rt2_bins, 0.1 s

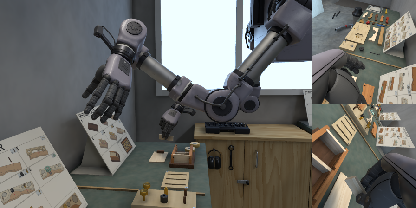R 471 -257 111, 41 -4 -91, 17 98 4, 2, tips 15 39 124, 21 57 125, 5 55 125, -12 42 56, -27 39 51. L 572 420 366, 63 13 -77, 49 -84 25, 96, tips 15 12 123, 26 -105 124, 5 -106 125, -16 -106 122, -40 -102 103. Base. Camera 315 1000 439, 16 -98 -13, -99 -16 -2

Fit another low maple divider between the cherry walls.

0 113 122 126 129 128 136 254 128 128 128 128 128 128 128 128 128 128 128 128 128 128 128 128 128 128 128 128 128 0 128 128 128 128 128 128 128 128 128 128 128 128 128 128 128 128 128 128
